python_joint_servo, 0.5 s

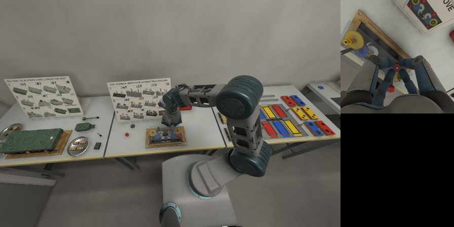R joints 71 -117 27 104 0 48 137, 386 123 97, 0 0 -100, -2 -100 0, 20, tips 0 -19 157, 18 0 157, 0 19 157, -21 0 157. Torso joints 574. Base. Camera 13 158 755, 58 -4 -82, -7 -100 0
arm.servo_j([1.245, -2.049, 0.479, 1.817, 0.006, 0.845, 2.390])
arm.gripper.move(0.020)
arm.move_thumb(0.000, -0.019, 0.157)
arm.move_index(0.018, 0.000, 0.157)
arm.move_middle(0.000, 0.019, 0.157)
arm.move_ring(-0.021, 0.000, 0.157)
torso.move(0.574)
base.move(0.000, 0.000, 0.000)

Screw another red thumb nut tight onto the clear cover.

arm.servo_j([1.246, -2.049, 0.478, 1.816, 0.005, 0.848, 2.401])
arm.gripper.move(0.029)
arm.move_thumb(0.000, -0.024, 0.157)
arm.move_index(0.024, 0.000, 0.157)
arm.move_middle(0.000, 0.024, 0.157)
arm.move_ring(-0.025, 0.000, 0.157)
